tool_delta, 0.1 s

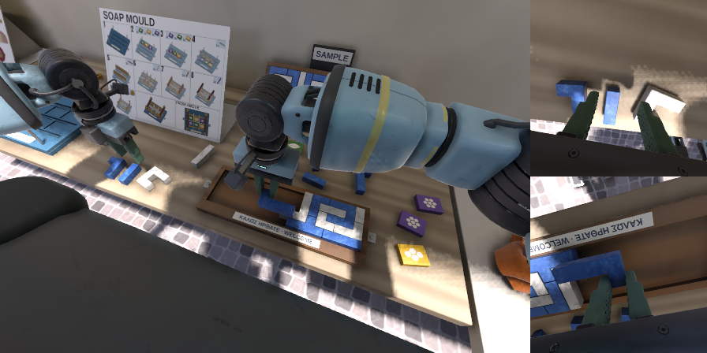R 4 392 258, 1 100 0, -93 1 36, 18. L -345 403 374, 1 100 0, 91 -1 -41, 50. Base. Head 21 53. Camera 1327, 0 80 60, 100 0 0

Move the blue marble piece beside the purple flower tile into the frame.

R510513510499500499491 L497454504501500486500 B500500500
